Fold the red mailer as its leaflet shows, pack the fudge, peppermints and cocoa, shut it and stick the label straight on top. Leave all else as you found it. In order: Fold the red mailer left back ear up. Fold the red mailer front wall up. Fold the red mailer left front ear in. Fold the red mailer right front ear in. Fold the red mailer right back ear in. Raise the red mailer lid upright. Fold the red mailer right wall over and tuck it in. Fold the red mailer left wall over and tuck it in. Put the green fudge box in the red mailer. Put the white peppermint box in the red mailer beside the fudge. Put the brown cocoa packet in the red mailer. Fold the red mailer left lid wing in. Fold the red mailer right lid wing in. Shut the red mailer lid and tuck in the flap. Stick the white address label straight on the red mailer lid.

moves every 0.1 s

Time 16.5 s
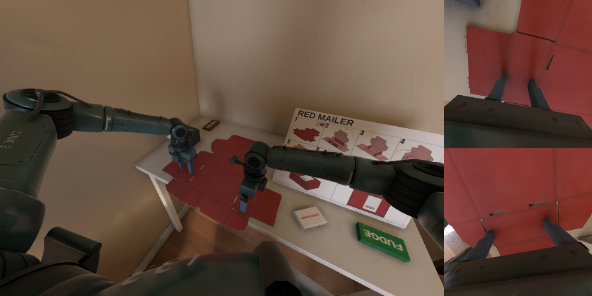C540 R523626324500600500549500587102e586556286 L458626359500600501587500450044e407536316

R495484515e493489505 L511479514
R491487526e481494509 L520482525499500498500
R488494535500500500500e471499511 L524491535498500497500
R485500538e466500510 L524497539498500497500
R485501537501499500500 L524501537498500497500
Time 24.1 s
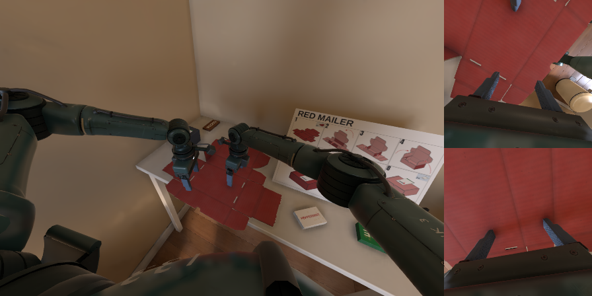C540 R513626351500600500549500587101e557557293 L470614335505600502480503402075e400535312

L502509479503517501500
L502509479503518501500
L501512481502516501500
L501518488501510501500
L502523496501505500500
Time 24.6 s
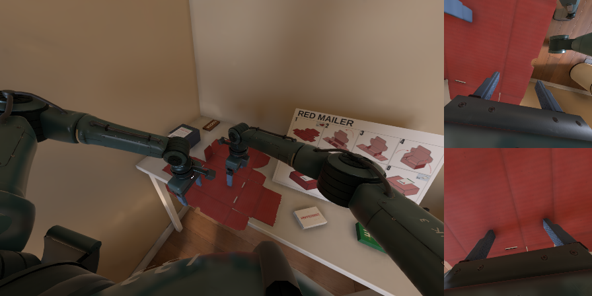C540 R513626351500600500549500587101e557557293 L471618324504600507453508412075e400536312

L501520501500502500500
L500515503
L501508503
hold
hold
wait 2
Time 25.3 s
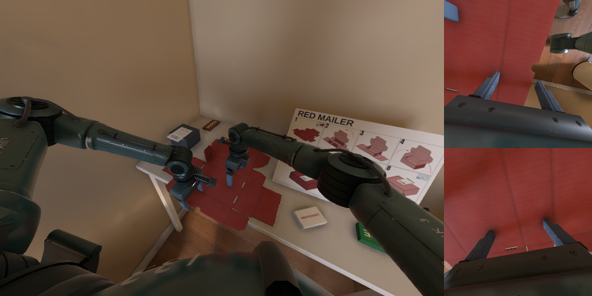C540 R513626351500600500549500587101e557557293 L471626324504600507451508413075e402539313

L500502503
L499502504
hold
L500502502
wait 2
R500520500 L502502505
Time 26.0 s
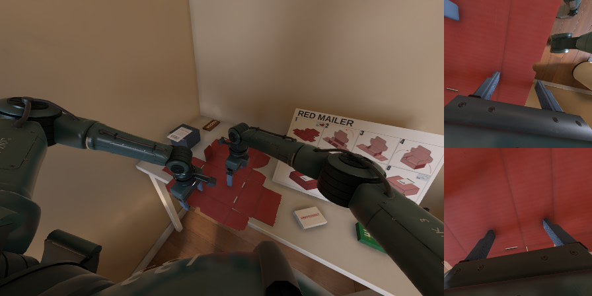C540 R513626351500600500549500587101e557557293 L471626324504600507451508413075e402539313

R500521500 L503501508
L504501508
L504501508
L504501510
L505500512
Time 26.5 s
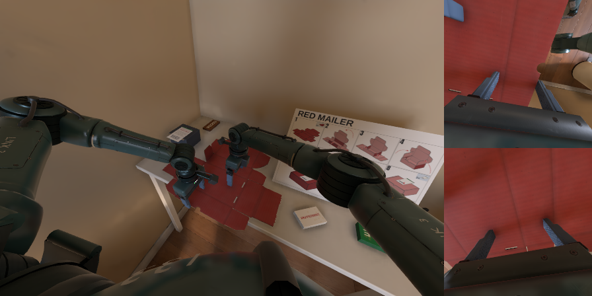C540 R513626352500600501549499587101e557557293 L473626327503600506451506413078e404539315

L505496511e504494502
L506492510
R499522498 L506490510
L506489510
L507489511
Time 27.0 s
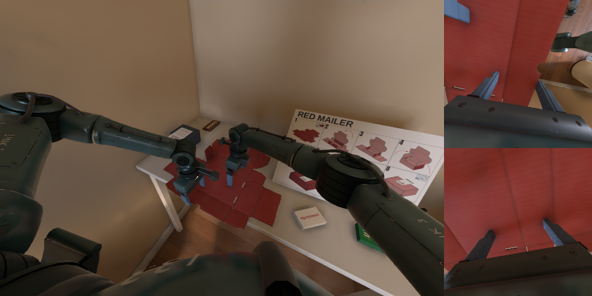C540 R513627352500600501550499587101e557558293 L473623328502600505451505413078e405537315

L508489513
L508489514502499498507
L508491513
L504497505
L499503497
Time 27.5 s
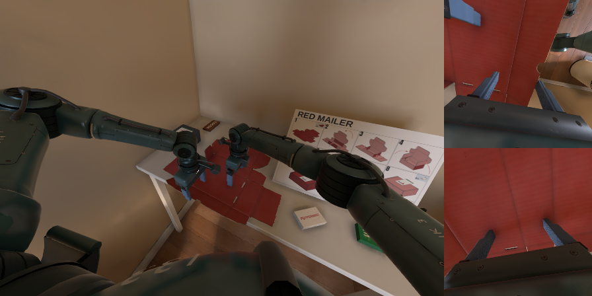C540 R513627352500600501550499587101e557558293 L474618329501600504451505413078e405535315

L496508493
L494513490
L497516495
L500517501
L502507507501500499500
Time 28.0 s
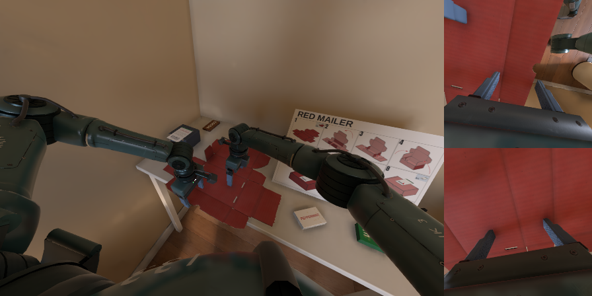C540 R513626352500600501550499587101e557558293 L472623325504600507451508413076e403538314

L504494510503500498500
L505486510505500497500
L505484510506500496480
L507483514508500495500e496490496
L509484519509500494467e495492496
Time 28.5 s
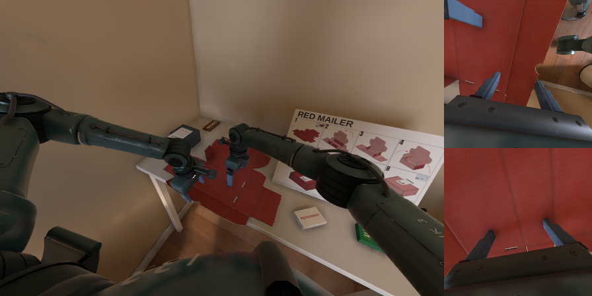C540 R513626352500600501550499587101e557558293 L473619328507599514452516414073e400535312

L512487527507500493500
L507494524501501493477
L503498523501502491500
L502503524502503489489
L502508522504503489500
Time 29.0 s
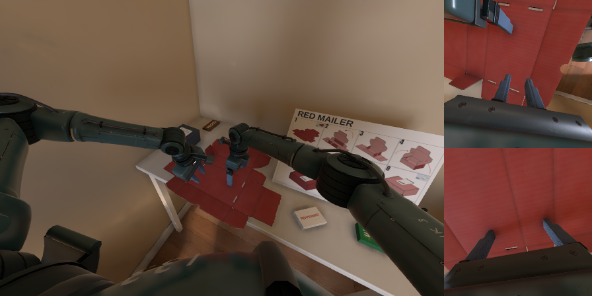C540 R513626352500600501550499587101e557558293 L477613341524595522453531417028e396536309

L503513520506502489500
L503515515506501491500
L503514511506501495500
L502510507
L501504502500500500506
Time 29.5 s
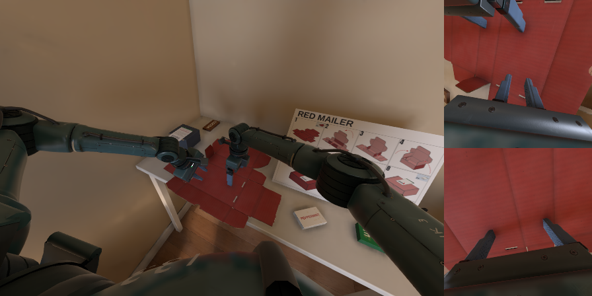C540 R513626352500600501550499587101e557558293 L478619347536588530456545423028e394541307

L497495497493499503500
L494490493488499507517
L491492490486500510500e508485506
L488498488487500513500
L485504488489499515500
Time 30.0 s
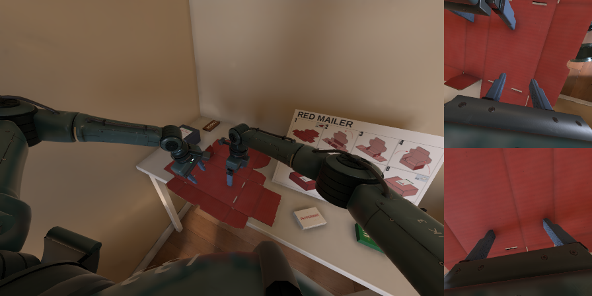C540 R513627352500600501550499587101e557558293 L475616342523596514452523416050e397536310

L482508488490498515500
L475509493492498514500
L468510500493499512500
L462510511495500507500
L462509520498500503500e487501490
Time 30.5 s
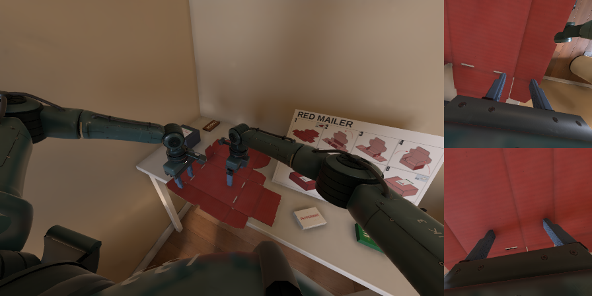C540 R513627352500600501550499587101e557558293 L460620340501600500451501413050e397536310

L470506518
L482504512
L491503507
hold
hold
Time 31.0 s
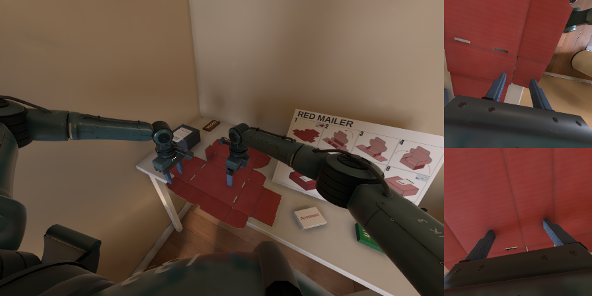C540 R513626352500600501550499587101e557558293 L450621345500600500451500413050e394536307

L501502502
hold
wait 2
L500503502
hold
hold
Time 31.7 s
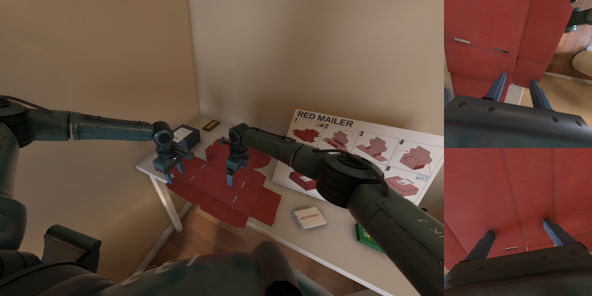C540 R513626352500600501550499587101e557558293 L450621345500600500451500413050e394536307

hold
L506497496500500499526
L513493489501500499500
L524495479502501499500
L534499470503501498500
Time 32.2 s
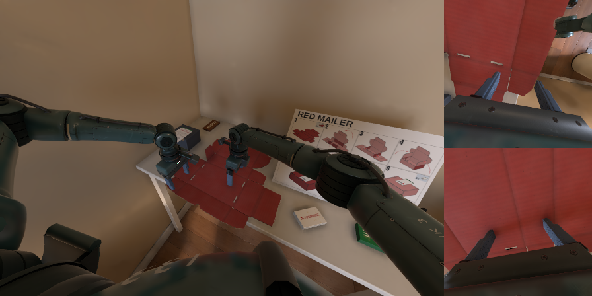C540 R513626352500600501550499587101e557558293 L458619337501600503450504413076e394535307

L538502466503501498500e514498511
L536505468502501498500e518497514
L523513481
L510521494500500499500
L503521501
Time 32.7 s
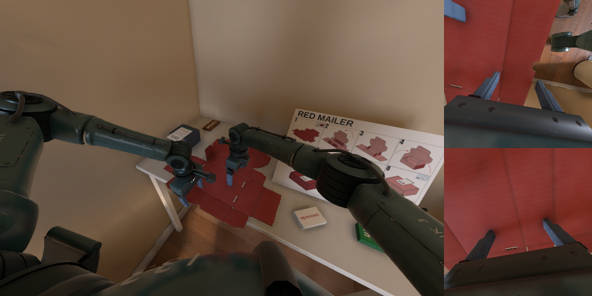C540 R513626352500600501550499587101e557558293 L471623326504600507450508414076e402536313

L501515502
L500508502
hold
hold
hold
hold
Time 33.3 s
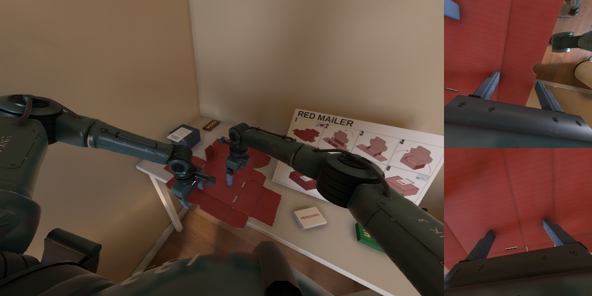C540 R513626352500600501550499587101e557558293 L471627326504600507450508414076e403538314

L502502505
L503502508
L504502508
L504502508
L504502508
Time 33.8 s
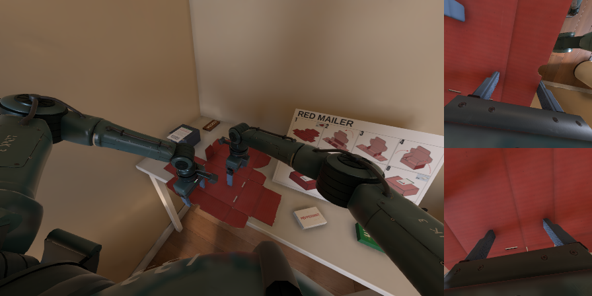C540 R513626352500600501550499587101e557558293 L473627328504600506450507414077e405538315

L504500510
L505497510
L505493510
L505490511
L505490511
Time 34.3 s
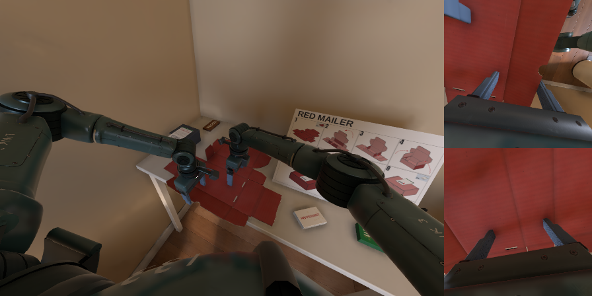C540 R513626352500600501550499587101e557558293 L473624329503600505450506414078e405537315

L505490512
L506491512
L506492512
L505493511e504493501
L501497504
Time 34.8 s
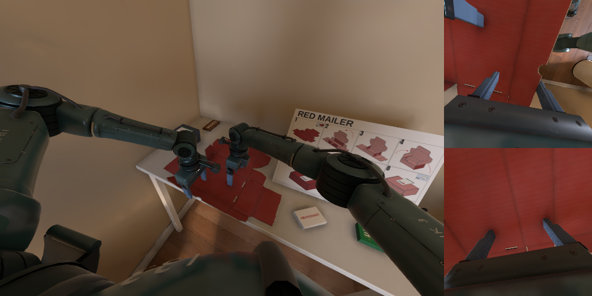C540 R513626352500600501550499587101e557558293 L474618331503600506449507414077e405534315

L496503495
L493507490
L493510491
L496515495
L499517501
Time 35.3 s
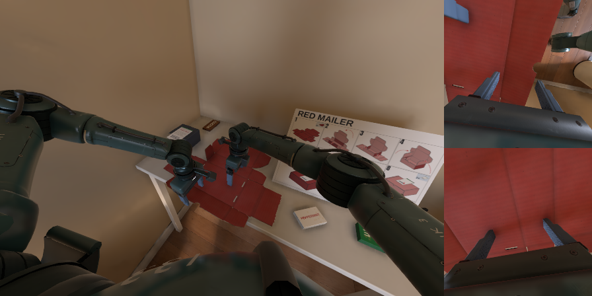C540 R513626352500600501550499587101e557557293 L472623327504600507450508414076e402536313

L503506506501500500500
L505494509503500498500
L505487510505500497500
L504484510506500496480
L506484514507500495500
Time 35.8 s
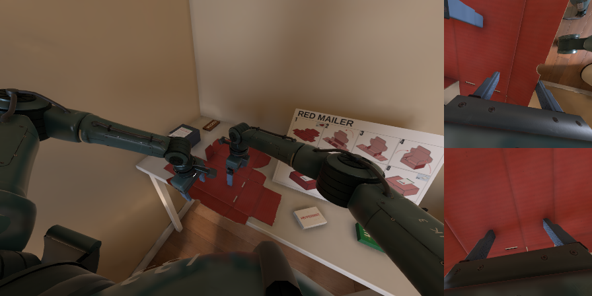C540 R513626352500600501550499587101e557557293 L473618329508599514450517415072e401535313

L508485518508500495468
L510488525506500494500
L508492526502501493477
L505497526501502491500e493500495
L503502527502503489489e490503493
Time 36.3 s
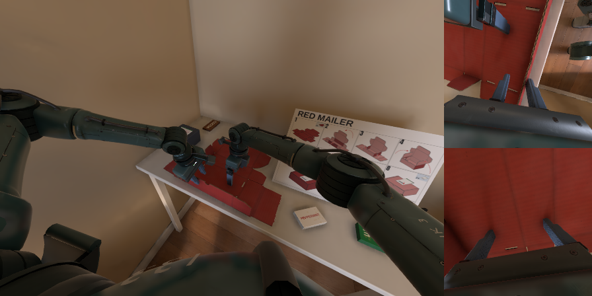C540 R513626352500600501550499587101e557558293 L477613340522596520452528417031e398534311

L502508526505503488500
L502513524507502489500
L502516518507502491500
L503516513506501494500
L502513509504500497500
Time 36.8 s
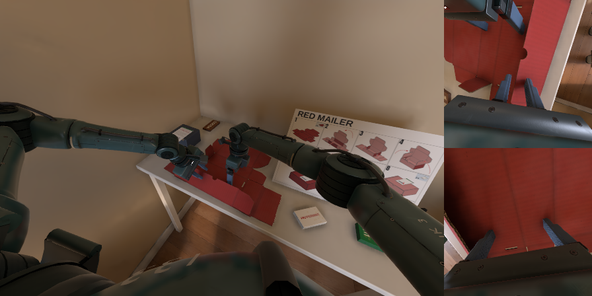C540 R513626352500600501550499587101e557558293 L479617347537588528455544423029e394539308

L500511507501500500505
L497505504494499504500
L493500497488499508518
L489498492487500511500
L487500489488500513500
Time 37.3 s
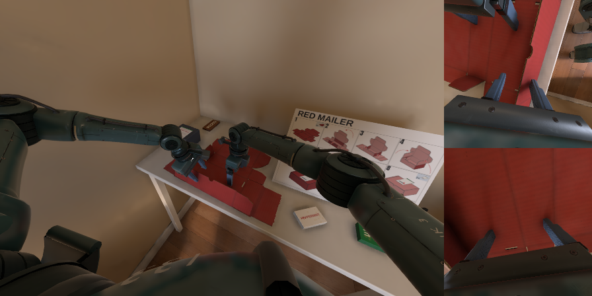C540 R513626352500600501550499587101e557557293 L476615344526595515451526417051e396536309

L485505488489499514500e512490508
L482508488491498515500
L475509493492499515500
L467510501493499513500
L463509512496499508500
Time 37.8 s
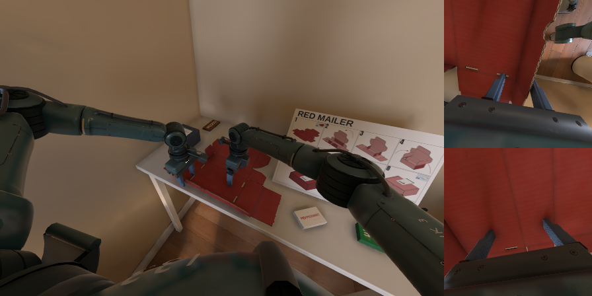C540 R513626352500600501550499587101e557558293 L462619341501600501450501414050e400533312

L462509519
L471507518
L481505513e494499495
L492503508e498497498
hold
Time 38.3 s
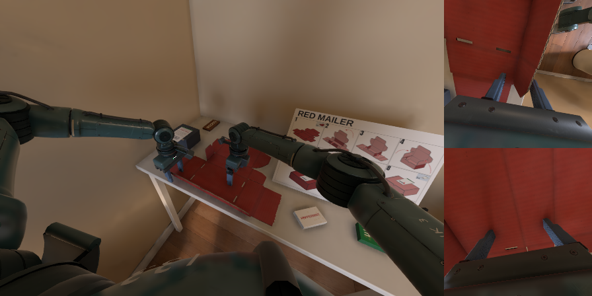C540 R513626352500600501550499587101e557557293 L450621347500600500450500414050e395534308

L500501502
hold
hold
hold
L506504512
L512505522
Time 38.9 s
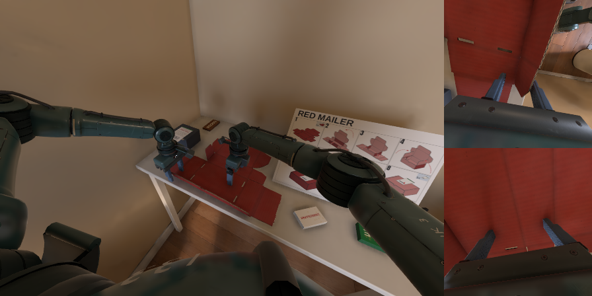C540 R513626352500600501550499587101e557557293 L451621348500600501450500413050e397534309

L515501525499500499500
L516497522499500498500
L520494518498500496500
L524494512496500494500
L527496505495500492500
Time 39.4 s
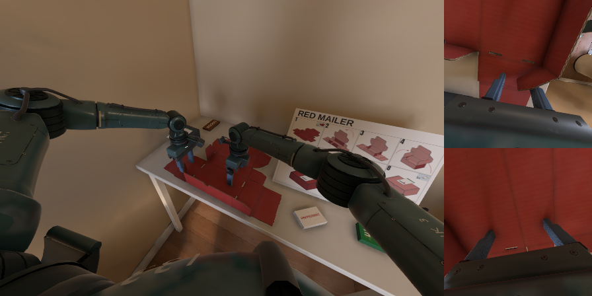C540 R513626352500600501550499587101e557557293 L462618358506600497450500414051e406535315

L528498498495500491500e510502506
L526501490495500491500
L521504485495500492500
L514506483496500493500
L509506482497500495500
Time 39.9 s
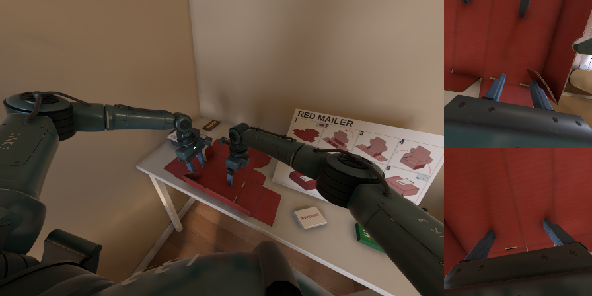C540 R513626352500600501550499587101e557558293 L474618352521597488449501414050e407538316

L504507483
L501507486
L499505492
L501503500
L509499508
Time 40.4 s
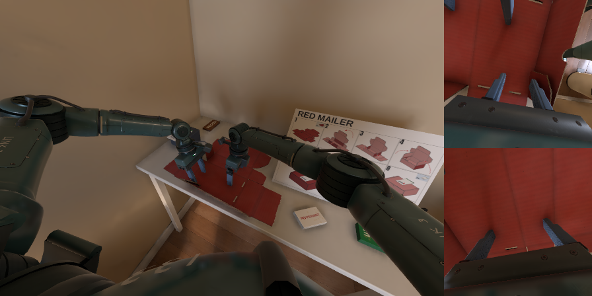C540 R513626352500600501550499587101e557558293 L475620345522597488449501414050e405539315

L516495515
L519494517e521497511
R499520497 L519495516e521496510
R499511498 L512497511
R500499497499499500460 L504500505
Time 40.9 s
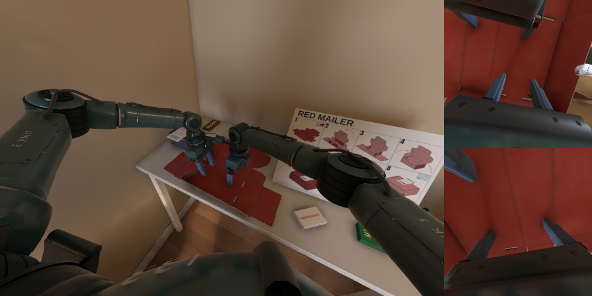C541 R513626351500600501550500587101e557557292 L484616351522597487449500414050e413537319

R501483490499499500460e516487501
R502468481500500501460
R505466470500500500461
R506473462500500500500
R505477459
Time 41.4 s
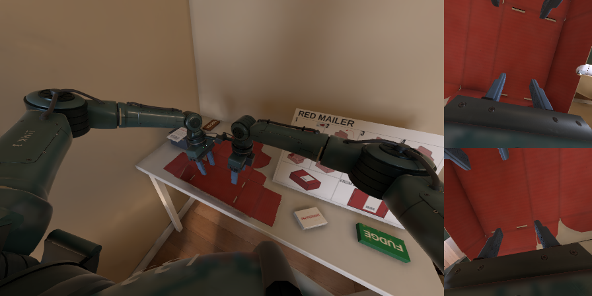C541 R514613338500600501550499587062e573550291 L484617351522597487449500414050e414537319

R505479456499501500500e529487493 L499502499501500501529
R504483454 L497509496504500507500
R503490453 L494516494507500512500
R501500454 L494519492508500514500
R500511457 L493519492508500514500
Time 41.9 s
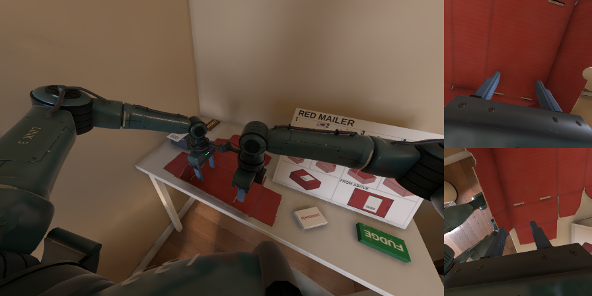C541 R516605314500600501550500586050e586546287 L482622349507600496450500414078e417535320

R500526473 L496515496505500508500
R500537489e500516498 L499514499
R499532497 L499514500
R500521499 L499517500
R500511501 L499518500
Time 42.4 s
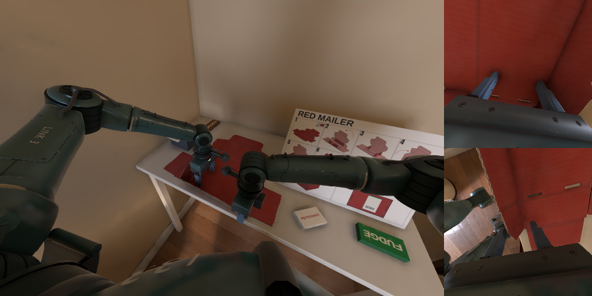C540 R516620307500600500550500586050e587553286 L481626349500600500450500414080e421536322

hold
hold
hold
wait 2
R500501503
R500501504
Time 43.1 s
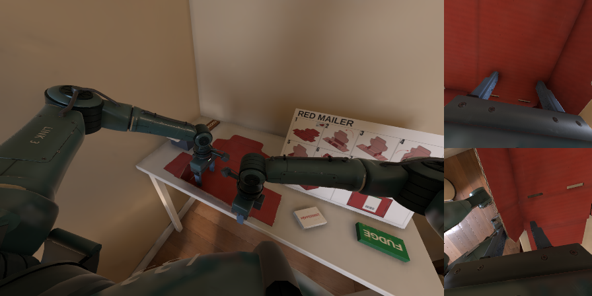C540 R516621307500600500550500586050e587554286 L481626349500600500450500414080e421536322

R500501503
hold
hold
R506503512
R511504523500501500500
R513500527
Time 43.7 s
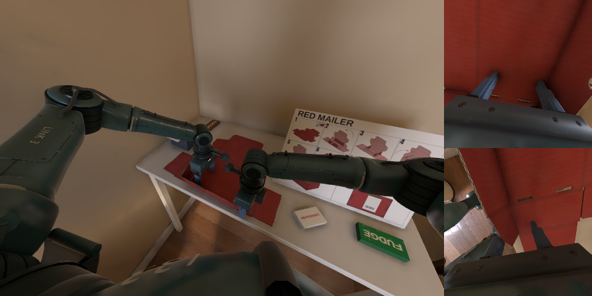C540 R518621311500600500551500586051e588554286 L481626349500600500450500414080e421536322

R512496527500501501500
R506494528502500504500
R498493529504500506500
R490495528504500508500
R483497525505500509500
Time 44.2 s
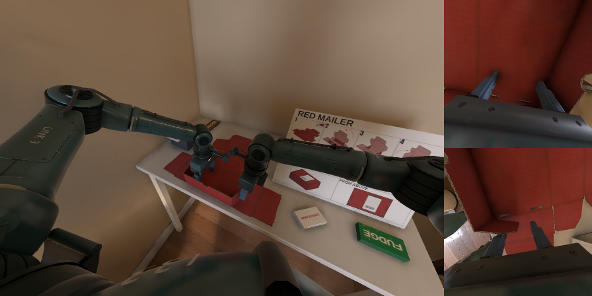C540 R518618327490599506551500586051e588554286 L481626349500600500450500414080e421536322

R477500519506500509500
R474502513505500509500e491506503
R475505506503500507500e491505503
R478506500502500504500
R482507496501501502500
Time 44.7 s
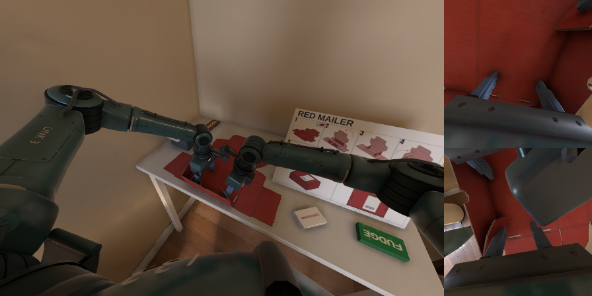C540 R507618330478597513551500586050e584557287 L481626349500600500450500414080e421536322

R485507494
R492505497500500500500
R498502502
R501497514
R504493526500501500526
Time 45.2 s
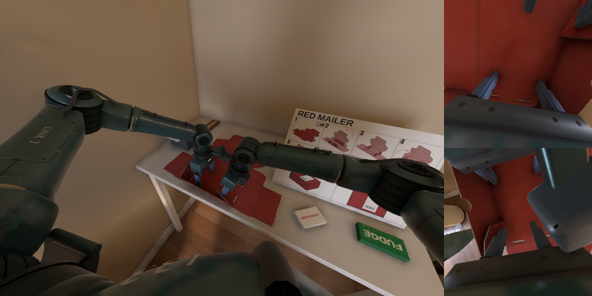C540 R503619331478597513551500586050e581557288 L481626349500600500450500414080e420536322

R509493529499504501500
R513495526497507501500
R517498519496512500500
R520500513496515500500
R523501510496517500500
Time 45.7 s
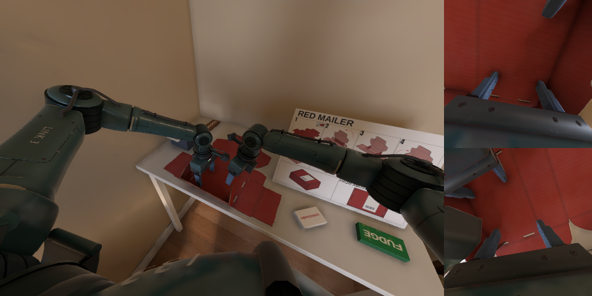C540 R511616342479597513565504576076e580556288 L481626349500600500450500414080e421536322

R523502509495518500500e509496497
R521502509495517501500
R520502509496517500500
R517503506496517500500
R513502505496517500500
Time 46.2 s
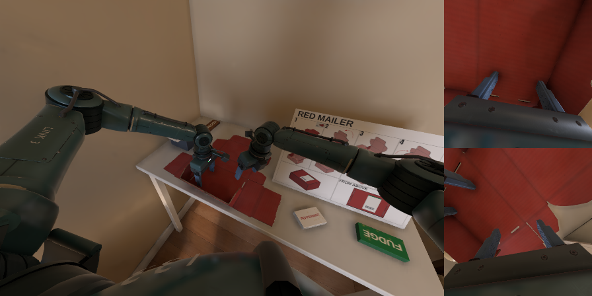C540 R523617345483598511588510547076e585556287 L481626349500600500450500414080e421536322

R511502504496518500500
R509503503496518499500
R509503502496517499500
R508503502497517500500
R509503502497517500500e503496500
